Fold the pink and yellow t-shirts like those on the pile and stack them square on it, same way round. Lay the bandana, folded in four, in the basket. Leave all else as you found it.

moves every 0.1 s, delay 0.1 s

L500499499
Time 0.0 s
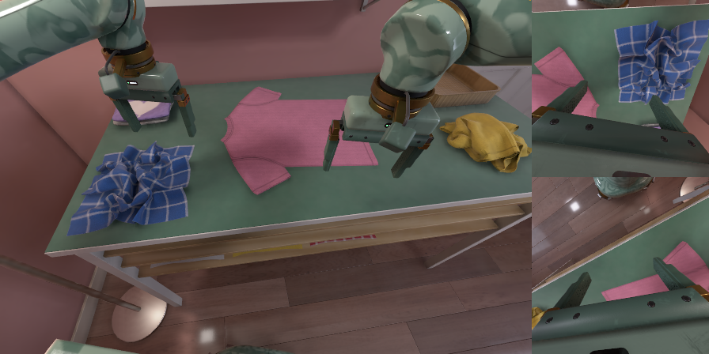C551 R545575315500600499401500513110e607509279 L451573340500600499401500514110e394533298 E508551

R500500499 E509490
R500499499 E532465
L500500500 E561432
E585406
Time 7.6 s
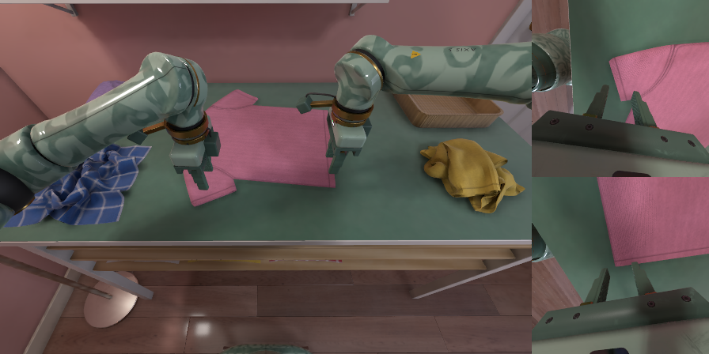C551 R541597336500600500509500600040e601528297 L470597325500600500509500600041e408563293 E500552

R500528500500501500500 L500528500
R500520500 L500521500
R500511499 L500510499
L500503499
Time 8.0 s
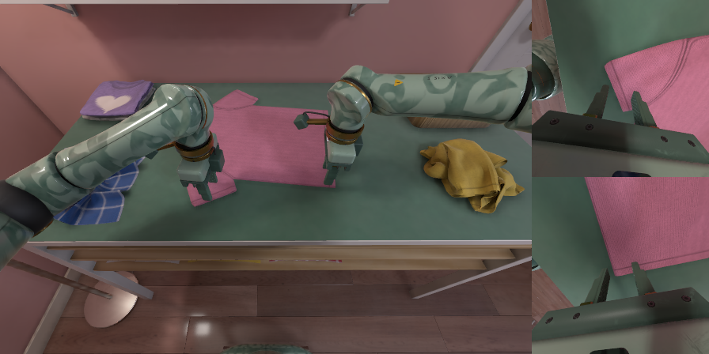C551 R541608336500600500511500599040e600534298 L470608325500600499511501599041e410571290 E500552

hold
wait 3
L500499499
R501498500
hold
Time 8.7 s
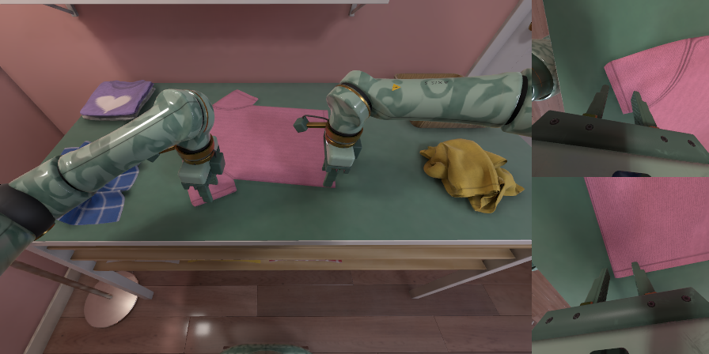C551 R541608336500600500511500599040e600534298 L470608325500600500511500599041e409571290 E500552

hold
hold
R500502499 L500502500
R500507499 L500506500
R500509499 L500508499
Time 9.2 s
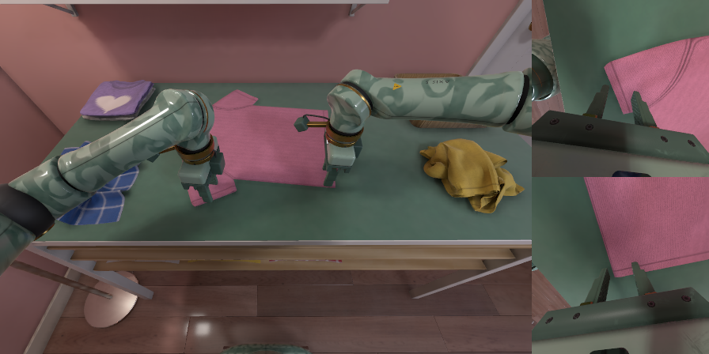C551 R541609336500600500511500599040e600534298 L470609325500600500511500599041e410572290 E500552

R500506500 L500506499
R500504499 L500503500
R500503499 L501502499
R500502500 L501502499
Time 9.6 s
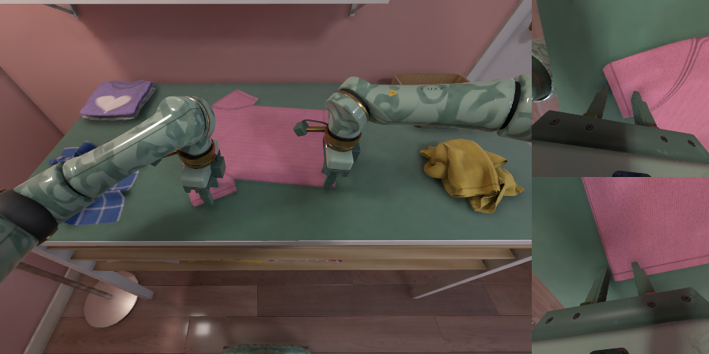C551 R541612336500600500511500599040e600536298 L470612325500600500511500599041e410574289 E500552

R500502500 L500502499
R499502499 L500502500
R499502499 L500502500
R500502500 L500502499
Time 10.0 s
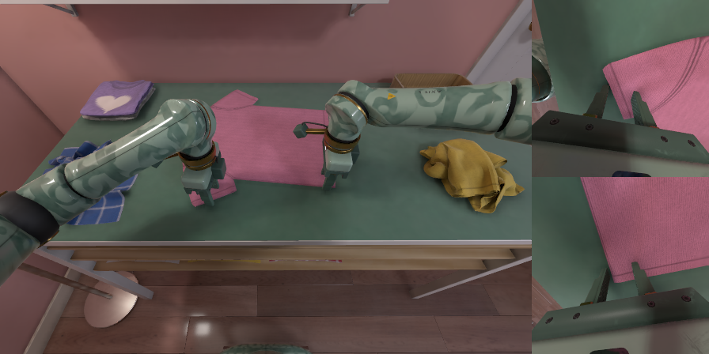C551 R541613336500600500511500599040e599536298 L471613325500600500511500599041e410574289 E500552

hold
hold
R500501499500500500495 L500502500500500500492
hold
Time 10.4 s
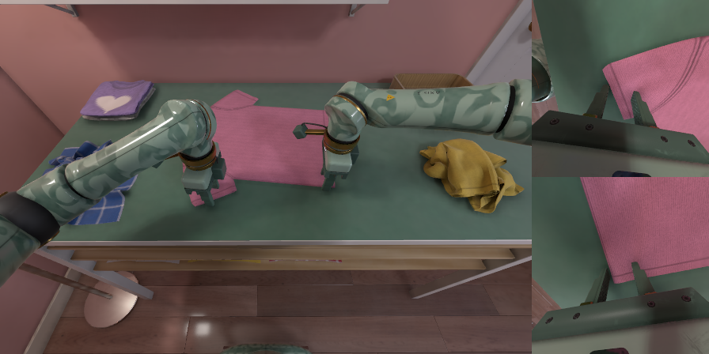C551 R541613336500600500511500599036e599536298 L471613325500600500511500599039e410574289 E500552

R500502500
hold
R500502499499500500493 L500502499500500500496
hold
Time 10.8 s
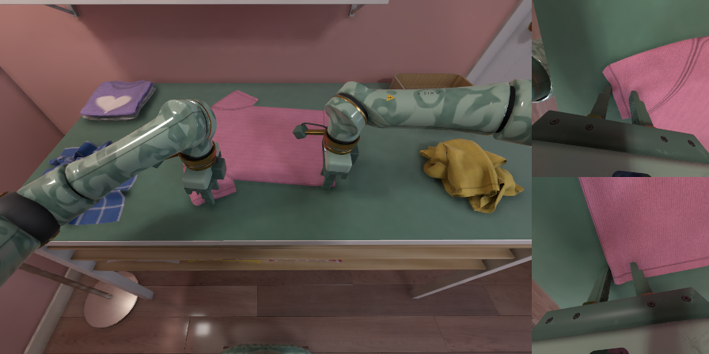C551 R541613336500600501511499599028e599537298 L471613325500600500511500599030e410574289 E500552

R500503498499500500496 L500502499500500500494
hold
R500503498499500500494 L500502500500500500495
hold
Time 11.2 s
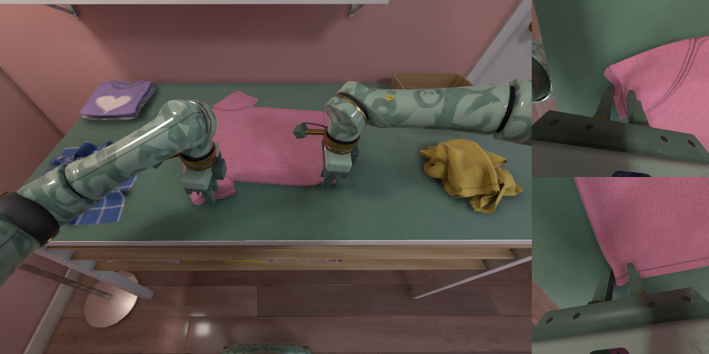C551 R541613336500600501511499599019e599537298 L471613325500600500511500599020e410574289 E500552

R500502498499500500494 L500502500500500500494
hold
R500503498499500500496 L500502499499500500495
hold
